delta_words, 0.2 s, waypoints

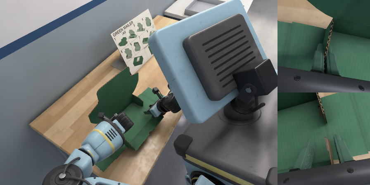R 53 799 577, -49 78 39, 63 0 78, 40. L -145 796 440, -37 88 30, 63 0 78, 2. Base. Camera 834, 0 75 66, 100 0 0

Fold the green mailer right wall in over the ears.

R left 17 up 1 away 15 tipaway 0 L right 0 tipaway 0 close 2 B500500500
